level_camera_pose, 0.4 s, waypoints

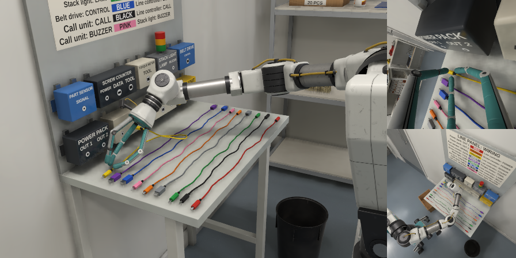R -265 554 1011, -55 64 -53, 47 76 44, 18, tips 0 -15 199, 13 8 199, -13 8 199. Base. Camera 584, -2 41 91, 100 4 0
R434638503445564447547576544018t500500500i500500500m500500500 B500500500

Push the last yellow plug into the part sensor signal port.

R432643500445565447547576545018
